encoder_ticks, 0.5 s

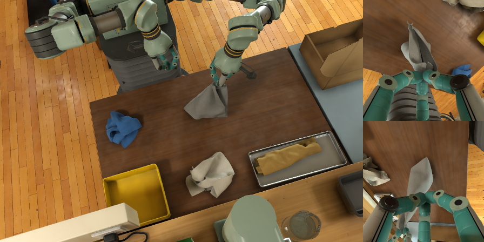R joints 124 9 -89 111 135 -91 -6, 376 77 1066, 23 17 -96, -72 69 -4, 0, tips 0 -3 143, 6 6 145, -7 6 146. L joints 104 49 -77 98 154 -122 -109, 481 228 1055, 2 -27 -96, 90 -42 14, 1, tips 0 8 145, 5 -7 145, -7 -7 146. Torso joints 281. Base. Camera 1003 17 1953, -42 5 -91, 27 96 -7
3455,2150,1032,3315,3583,1010,1980,0,0,-3,143,6,6,145,-7,6,146,3230,2607,1175,3160,3797,657,803,1,0,8,145,5,-7,145,-7,-7,146,281,0,0,2048

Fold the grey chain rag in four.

3462,2149,1038,3308,3591,1003,1970,0,0,4,139,2,1,143,-2,1,143,3237,2609,1176,3154,3808,650,799,0,0,-4,139,2,-1,142,-2,-1,142,281,0,0,2048
